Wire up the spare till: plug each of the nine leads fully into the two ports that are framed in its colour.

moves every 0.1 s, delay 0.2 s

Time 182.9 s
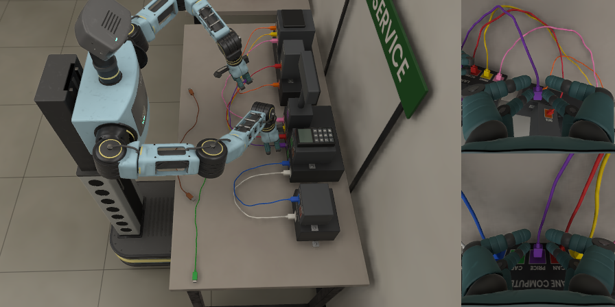C558 R542809452527596501496500600018t519483609i519517609m481523631r481479631e485734390 L511775504523597512455500589017t519517609i519484609m481486629r481513630e452716558

R499500499500500500500
hold
Rm500492500r500508501
Rm500491500r500507501
Rm500491500r500508501
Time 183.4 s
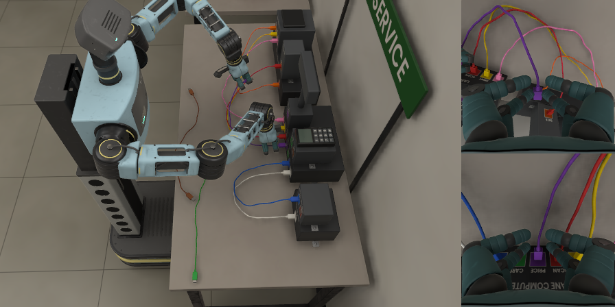C558 R541809452526596501497500600018t519483609i519517609m481522631r481479631e485734390 L511775504523597512455500589017t519517609i519484609m481486629r481513630e452716558

Rr500506500
hold
hold
Rm500499500
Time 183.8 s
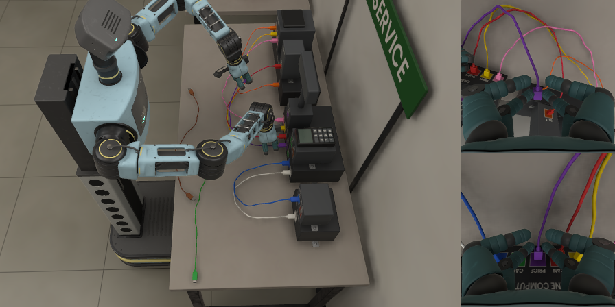C558 R541809452526596501497500600018t519483609i519517609m481512631r481488632e485734390 L511775504523597512455500589017t519517609i519484609m481486629r481513630e452716558

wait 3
R500498499
R502497499
R505497499
R507498498
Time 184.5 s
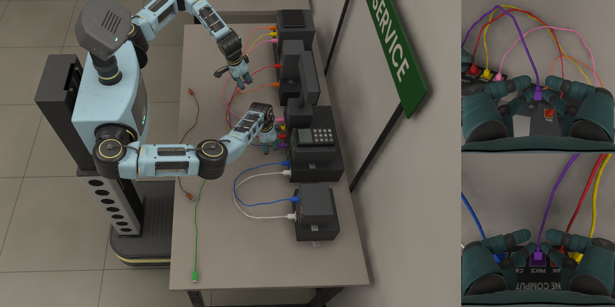C558 R541809452526596501496500600018t519483609i519517609m481511631r481489631e485734390 L511775504523597512455500589017t519517609i519484609m481486629r481513630e452716558

R508499498m500500499
R510500498m500499499r500500499
R511501499r500501499
R511501499m500498499r500502499
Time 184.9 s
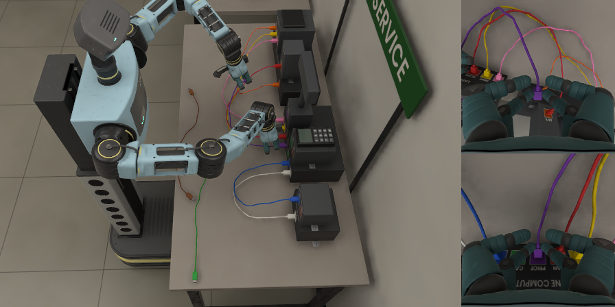C558 R542808452526597501496500600018t519483609i519517609m481512631r481488631e484735392 L511775504523597512455500589017t519517609i519484609m481486629r481513630e452716558

R510501498r500504499
R507502498m500497500r500506499
hold
hold
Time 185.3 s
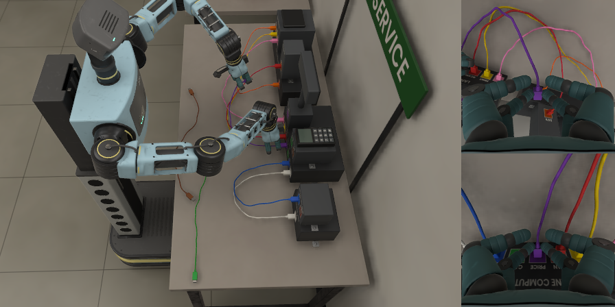C558 R543809452526597501496500600018t519483609i519517609m481512631r481487631e484735393 L511775504523597512455500589017t519517609i519484609m481486629r481513630e452716558

hold
R502501498
R498499498
hold
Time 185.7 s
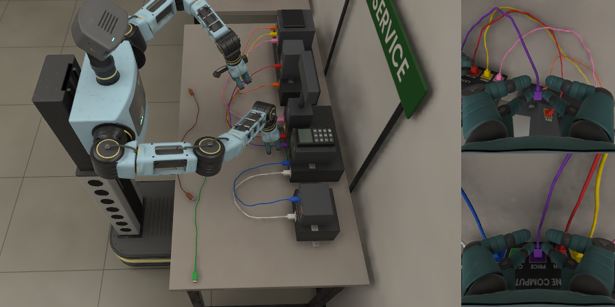C558 R543808452526596501497500600018t519483609i519517609m481512631r481487631e484735393 L511775504523597512455500589017t519517609i519484609m481486629r481513630e452716558

hold
R499499499m500498499r500502499
Rm500497499
Rm500496498r500503499
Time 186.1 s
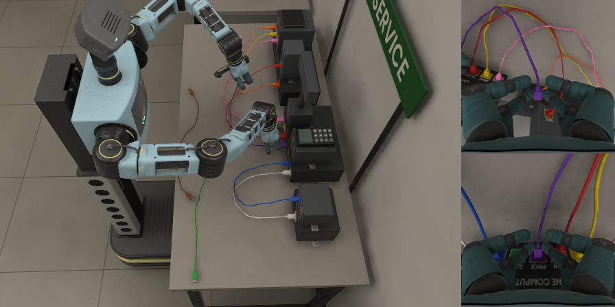C558 R543808452527596501497500600018t519483609i519517609m481512632r481488631e485735391 L512775504523597512455500589017t519517609i519484609m481486629r481513630e452716558

Rm500503499r500496500
Rm500506499r500493499
hold
Rm500508499r500494498
Rm500506500r500494500
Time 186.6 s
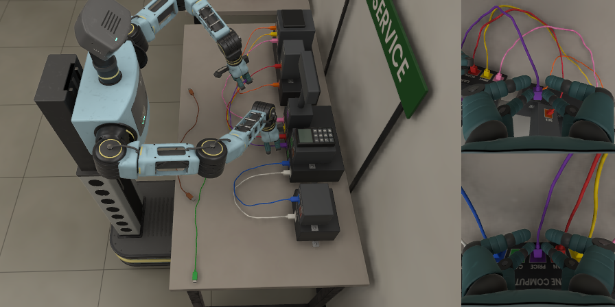C558 R543808452526596501497500600018t519483609i519517609m481515631r481484631e485735391 L512775504523597512455500589017t519517609i519484609m481486629r481513630e452716558

Rm500504501r500497501 L498499499
hold
hold
hold
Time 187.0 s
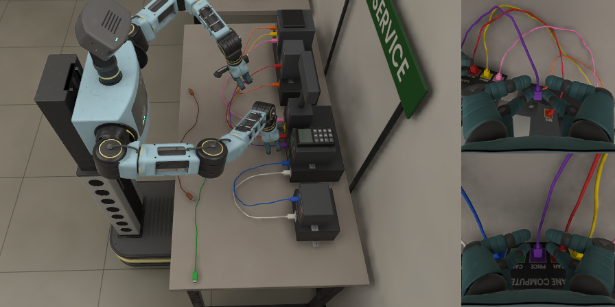C558 R543808452526596501496500600018t519483609i519517609m481521631r481478631e485735391 L511775504523597512455500589017t519517609i519484609m481486629r481513630e452716558

hold
R498500499
R497501499
R497502498
R497502498
hold
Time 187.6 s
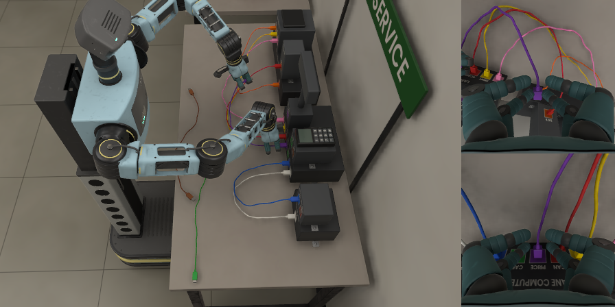C558 R543809452526596501497500600018t519483609i519517609m481522631r481478631e485735391 L511775504523597512455500589017t519517609i519484609m481486629r481513630e452716558

hold
hold
R498499499m500492500r500508500
hold
Rm500491500r500509500
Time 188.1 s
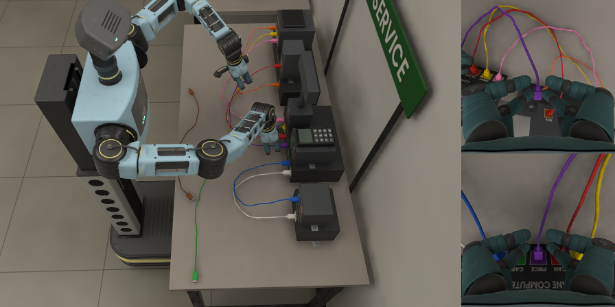C558 R542809452526596501497500600018t519483609i519517609m481521631r481479631e485735391 L511775504523597512455500589017t519517609i519484609m481486629r481513630e452716558

Rm500494500r500506500
hold
hold
hold
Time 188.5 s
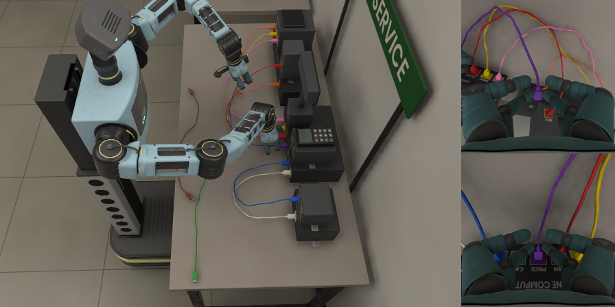C558 R542809452526596501497500600018t519483609i519517609m481512631r481488631e485735391 L511775504523597512455500589017t519517609i519484609m481486629r481513630e452716558

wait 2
R500498499
R502497500
R504498500
R505499499
R505500498m500500499r500501499
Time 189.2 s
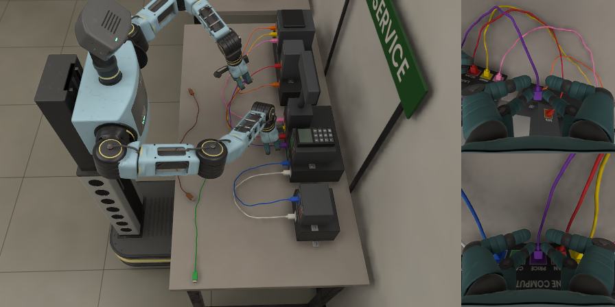C558 R543809452526596501496500600018t519483609i519517609m481511631r481489631e485735392 L511775504523597512455500589017t519517609i519484609m481486629r481513630e452716558

R507500498m500499499
R507500498r500502499
R508500499r500503499
Rm500498500r500504499
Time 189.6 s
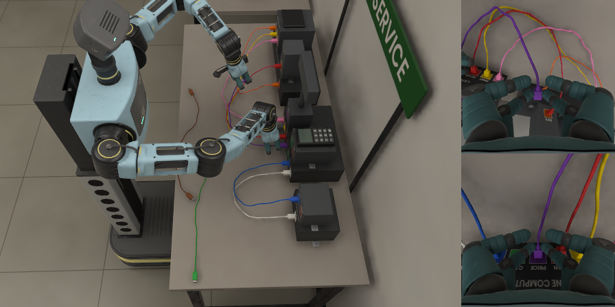C558 R543809452526597501496500600018t519483609i519517609m481512631r481488631e484735392 L511775504523597512455500589017t519517609i519484609m481486629r481513630e452716558

R507501499m500497500r500505499
hold
hold
R502501498
R499500498
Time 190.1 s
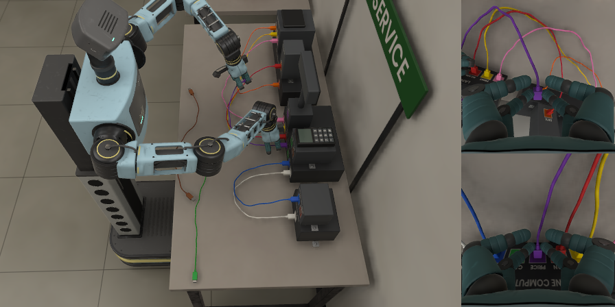C558 R543809452526597501497500600018t519483609i519517609m481511631r481487631e484736393 L511775504523597512455500589017t519517609i519484609m481486629r481513630e452716558

R498500498
Rm500500499r500501500
hold
Rr500502500
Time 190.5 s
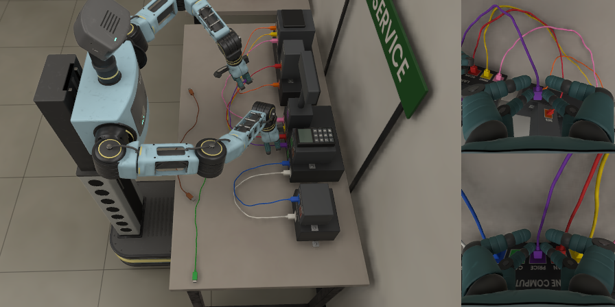C558 R543809452527596501496500600018t519483609i519517609m481511631r481488631e485735392 L512775504523597512455500589017t519517609i519484609m481486629r481513630e452716558

Rm500499500r500503500
Rm500505500r500496500
Rm500507499r500493499
Rr500494499
Rm500508499r500494498
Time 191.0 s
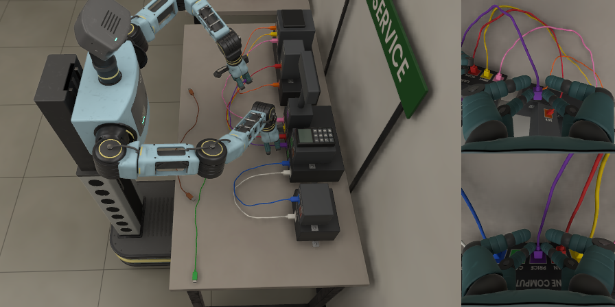C558 R543809452527596501496500600018t519483609i519517609m481513631r481488631e485735391 L511775504523597512455500589017t519517609i519484609m481486629r481513630e452716558

Rm500505501r500494500
Rm500503501r500496501
hold
R499499499
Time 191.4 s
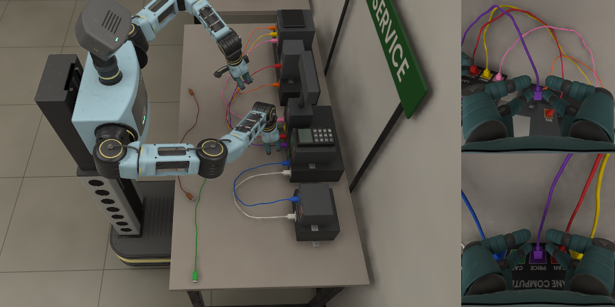C558 R543809452526596501496500600018t519483609i519517609m481521630r481480630e485735391 L511775504523597512455500589017t519517609i519484609m481486629r481513630e452716558

hold
hold
R494491499 L500499496500501500500
R489481498500501500500e503486491 L502499492500502500500
R484466493500504500500 L504500487500504500500
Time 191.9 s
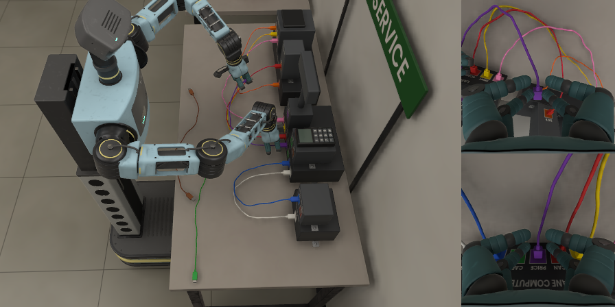C558 R543808452526596501496500600018t519483609i519517609m481522631r481479631e485735391 L511775504523597512455500589017t519517609i519484609m481486629r481513630e452716558

R482454487500508500500 L505500483500506500500
R481442479500514500500 L507500479500507500500
R481435471500519500500 L508500476500508500500
R478439458500522501500e497467461 L510501472500510499500
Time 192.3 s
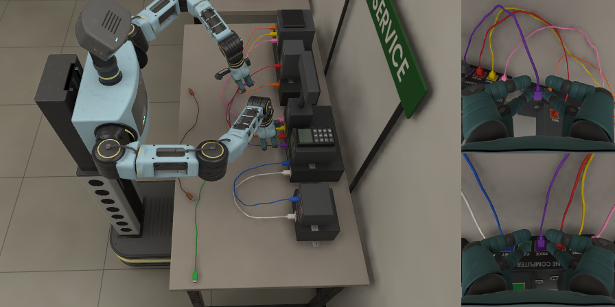C558 R537795449527596499504500600018t519483609i519517609m481522631r481479631e486726383 L513775499523597510460500592017t519517609i519484609m481486629r481513630e456716556

R475449446500524501500e492470452 L512501468500511499500
R471464436500524501500 L514501464500513499500
R468476430500525501500 L515502462500513500500
R467485426499525501500 L517503462500514500500
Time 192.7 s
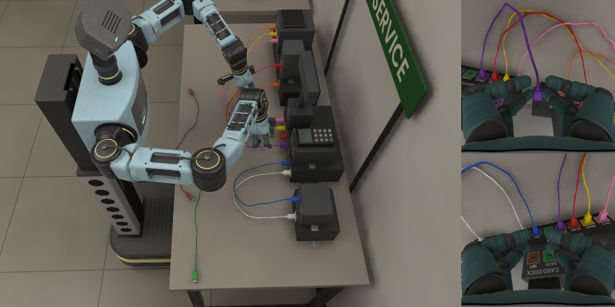C558 R530777433526596493530499595018t519483609i519517609m481522631r481479631e484716367 L518776489525597507472500596017t519517609i519484609m481486629r481513630e463716549

R467491425499525502500 L517504465499513500500
R467493424499525502500e466498443 L518506469499512499500
R467494425499525502500e460498444 L517508475499511499500
R467494425499525501500e456500449 L517509482500509499500
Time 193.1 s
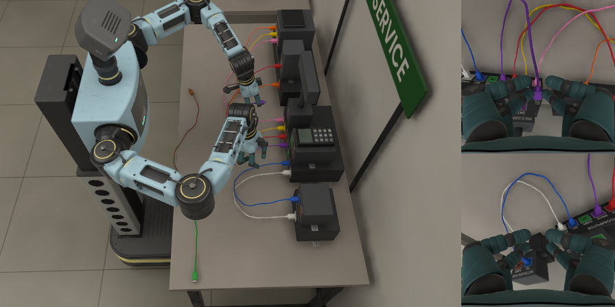C558 R519772408523596486556499583018t519483609i519517609m481522631r481479631e474714346 L524777477525597503487500599017t519517609i519484609m481486629r481513630e470717540

R468494428499525501500e452502452 L515510488500507499500
R471495434499522501500 L514512494
R475496443499519501500 L512512498
R481497457499514501500 L509510500
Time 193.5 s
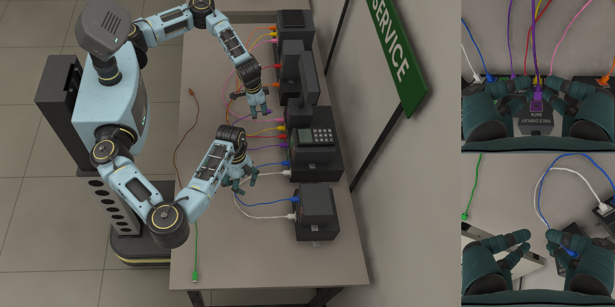C558 R508770383518597481577499564018t519483609i519517609m481522631r481479631e458715329 L530781471525597501496500600017t519517609i519484609m481486629r481513630e474719535

R487498470499510501500 L506507501
R492498483
L501501502
hold
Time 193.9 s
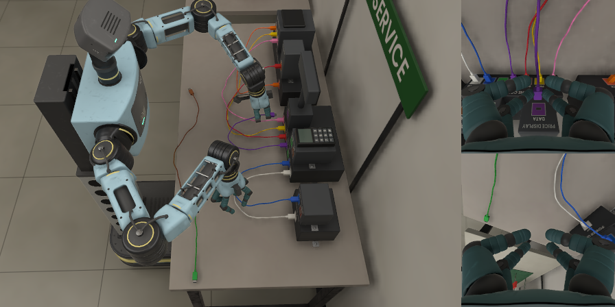C558 R503770371514597478585499553018t519483609i519517609m481522631r481479631e448717322 L533784471526597501496500600017t519517609i519484609m481486629r481513630e475720533

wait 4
L499499501
R498499502 L499499502
hold
hold
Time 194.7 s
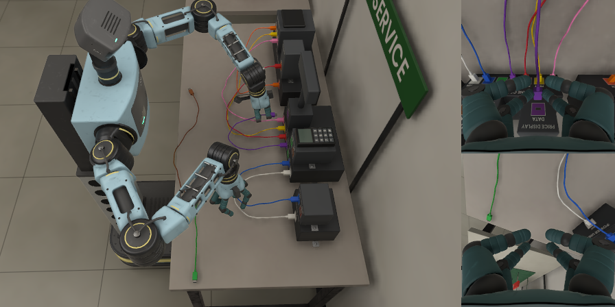C558 R503770370514597478585500553018t519483609i519517609m481522631r481479631e448717322 L533784471526597501496500600017t519517609i519484609m481486629r481513630e475720533

hold
hold
L506500501
L513500501
L520500501499499499500
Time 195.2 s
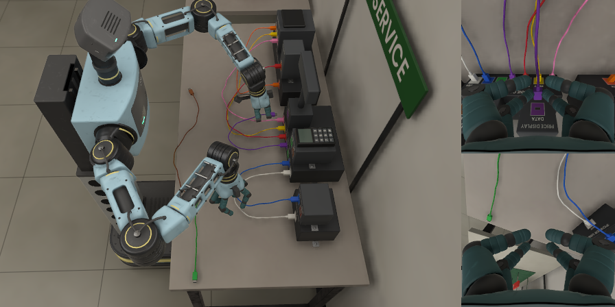C558 R503770370514597478585500553018t519483609i519517609m481522631r481479631e448717322 L533784472526597501496500600017t519517609i519484609m481486629r481513630e475720533

L522500501
L518500501
L513500501
L507499501
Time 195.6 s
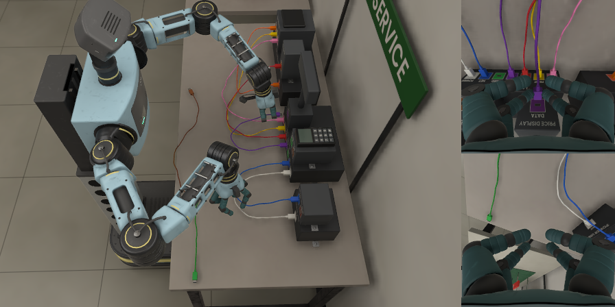C558 R503770370514597478585500553018t519483609i519517609m481522631r481479631e448717322 L540784472526596500495501600017t519517609i519484609m481486629r481513630e476721530

L505499501
L503499501
L503500500
hold
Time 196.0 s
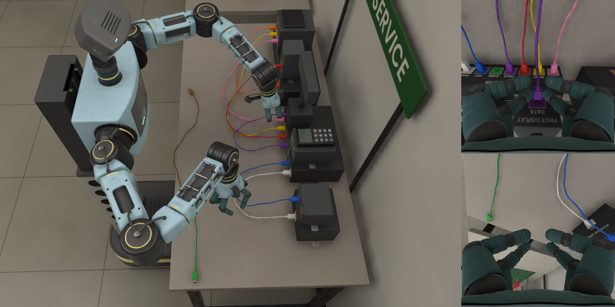C558 R503770370514597478585500553018t519483609i519517609m481522631r481479631e448717322 L543784472527596500495501600017t519517609i519484609m481486629r481513630e477722528

hold
hold
L502500501
L504500501
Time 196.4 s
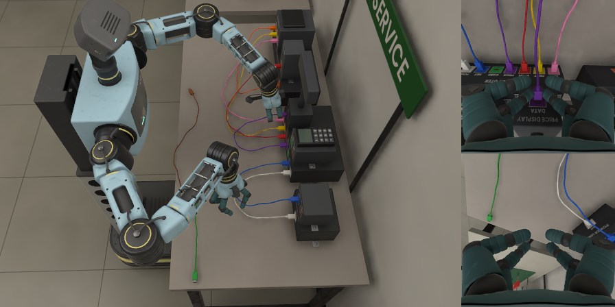C558 R503770370514597478585500553018t519483609i519517609m481522631r481479631e448717322 L543784472527596500495501600017t519517609i519484609m481486629r481513630e477722528

L505500501
L505500502
L506501502
hold
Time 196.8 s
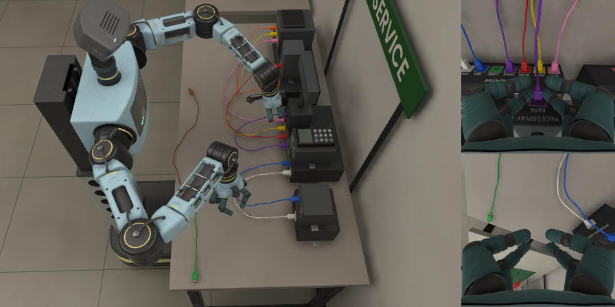C558 R502769370514596478585500553018t519483609i519517609m481522631r481479631e448717322 L544784472527596500496501600017t519517609i519484609m481486629r481513630e478722527

L506502501
L506502501
R501500501 L507502502
L508502502
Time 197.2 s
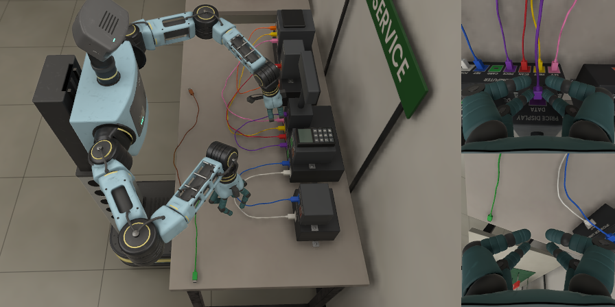C558 R502769370514596478585500553018t519483609i519517609m481522631r481479631e448717323 L545784472527596500495501600017t519517609i519484609m481487629r481513630e478722526

L508502502
L507502501
L505501502
hold
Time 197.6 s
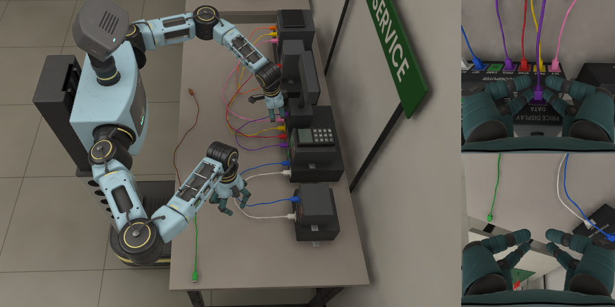C558 R502770370514596478585500553018t519483609i519517609m481522631r481479631e448717323 L546784472527596500496501600017t519517609i519484609m481487629r481514630e478723526

hold
hold
L506502502
L507502502
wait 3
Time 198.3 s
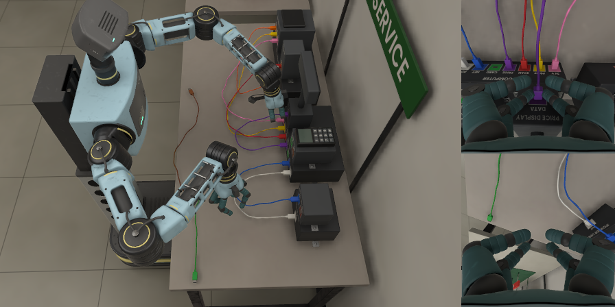C558 R502769370514596478585500553018t519483609i519517609m481522631r481479631e448717323 L546784472527596500496501600017t519517609i519484609m481487629r481514630e478723525

L502501501
Re500500500 L498500501e499495502
L498500501
hold
hold
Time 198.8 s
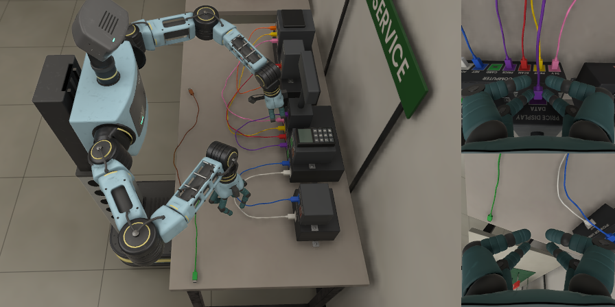C558 R503770370514597478585500553018t519483609i519517609m481522631r481479631e448717323 L546784472527596500495501600017t519517609i519484609m481487629r481514630e478722526

hold
hold
Lm500495500r500505500
Lm500493499r500507499
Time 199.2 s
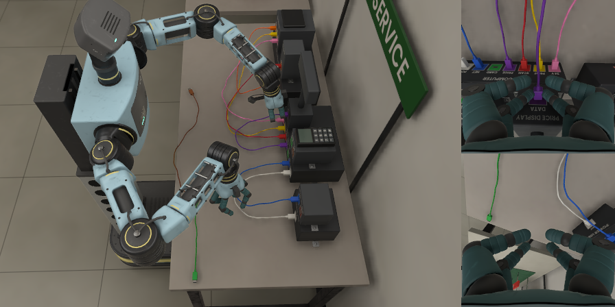C558 R503770370514597478585500553018t519483609i519517609m481522631r481479631e448717322 L546784472527596500495501600017t519517609i519484609m481487629r481514630e478721526

Lm500494498r500506498
Lm500493499r500507499
Lm500495501r500504501
Lm500498503r500502502
Lm500501502r500500502
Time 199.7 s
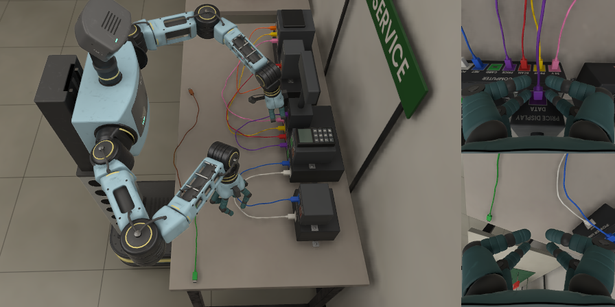C558 R503770370514597478585500553018t519483609i519517609m481522631r481479631e448717322 L546785472527596500495501600017t519517609i519484609m481480628r481521628e478721526

Lm500501502
Lr500499501
hold
hold
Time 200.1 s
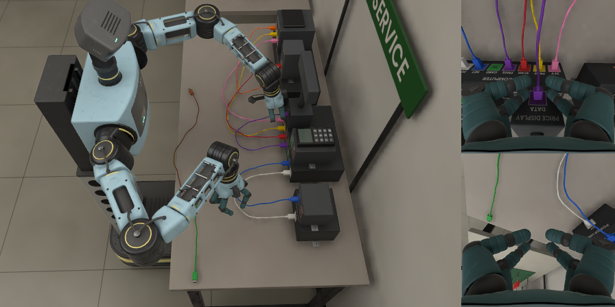C558 R503770370514597478585500553018t519483609i519517609m481522631r481479631e448717322 L546784472527596500495501600017t519517609i519484609m481479631r481522631e478721526

R495500497500502500500 L493491500
R491501492500503500500 L486484498500499500500
R486502486500506500500 L472479490500494500500
R481503480500507500500 L460480481500487500500
R476504474500510500500 L447484469500478500500
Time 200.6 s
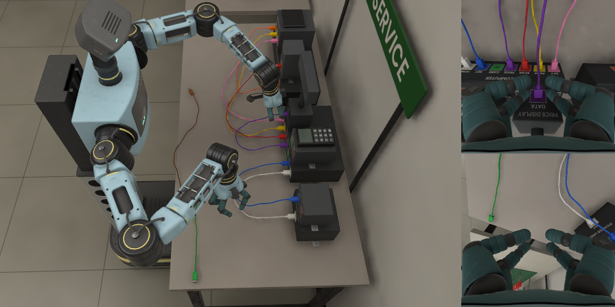C558 R501770369513597478586500551018t519483609i519517609m481522631r481479631e447717322 L543782471527596501495501600017t519517609i519484609m481479631r481521631e477720528

R471506468500512500500 L439489461500470500500e506488482
R468508463500514500500 L435493455500464501500
R465510460500516500500 L434496454500462501500
R465514460500516500500 L434497453500461501500
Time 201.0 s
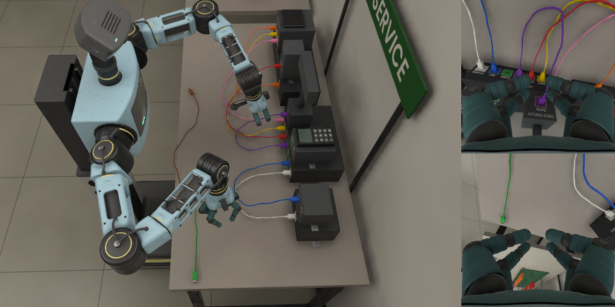C558 R492772358510597476592500539018t519483609i519517609m481522631r481479631e432721317 L523776459526596509464501593017t519517609i519484609m481479631r481521631e478715524

R465519461500516500500 L434499454500461501500
R468526464499516501500 L434503455500461501500e507501449
R471532468499516501500 L436509456499461501500
R477536474499515501500 L440521459499461501500
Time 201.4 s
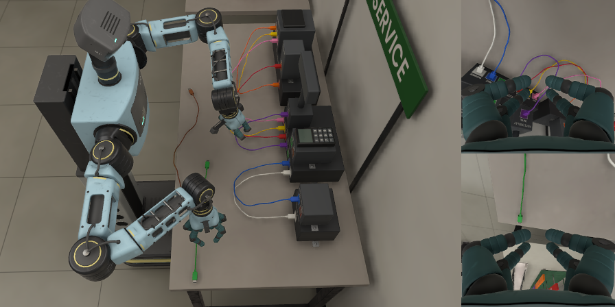C558 R480778344506597475598499520018t519483609i519517609m481522631r481479631e413725315 L501776444519596519426501567017t519517609i519484609m481479631r481521631e482715509

R482536480500513500500 L447533462499461501500
R487533486500511500500 L459542471499465501500
R490528490500509500500 L470545479499470501500
R493521493499506500500e497503501 L481539488499479501500
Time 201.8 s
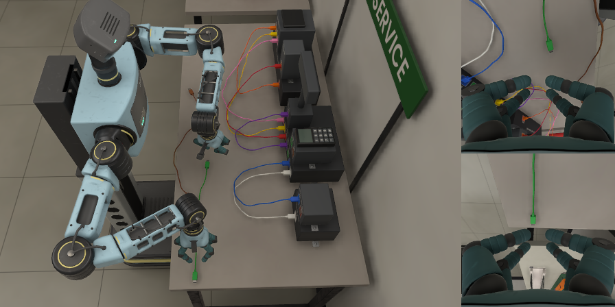C558 R474790336501597475600500506018t519483609i519517609m481522631r481479631e406726316 L484783432510596525406501533017t519517609i519484609m481479631r481521631e482719496

R495514496 L488529493499486501500
R497507498500502499500 L493516497499493500500
hold
hold
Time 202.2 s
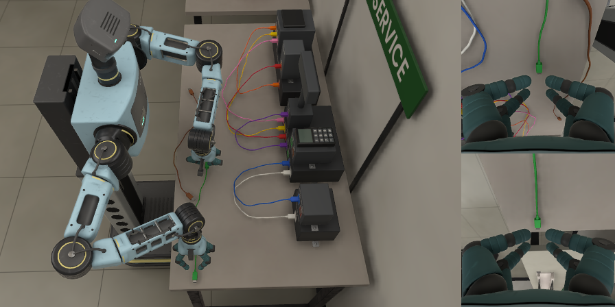C558 R472797333499597474600500499018t519483609i519517609m481522631r481479631e404727316 L478797427502597526400500508017t519517609i519484609m481479631r481521631e481728487

R499499501500500500500
hold
R499501501 L499501501
R499510501500499500500 L499509501
R498520501500498500500 L500520501
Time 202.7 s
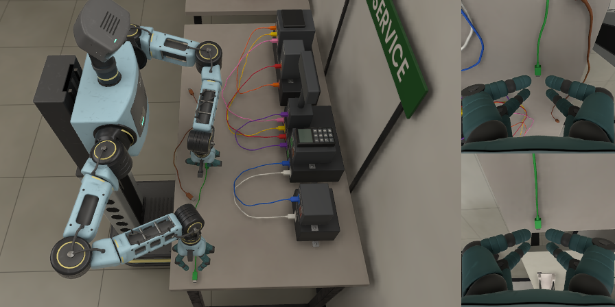C558 R472797333500597474600500498018t519483609i519517609m481522631r481479631e404727316 L477797427502597526400500507017t519517609i519484609m481479631r481521631e481728488

R498529501500497500500 L500529501
R499532501 L500533501
R499531501500498500500 L499531501
R499526501 L499527501
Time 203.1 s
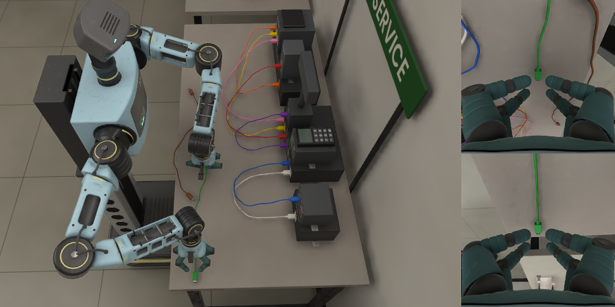C558 R471805333500597474600500500018t519483609i519517609m481522631r481479631e407726316 L478804427502597526400500507017t519517609i519484609m481479631r481521631e480733487

R498519501 L499520501e498506495
R498513501 L499514501e498505495
R499507501 L499508501e499502497
L499503501
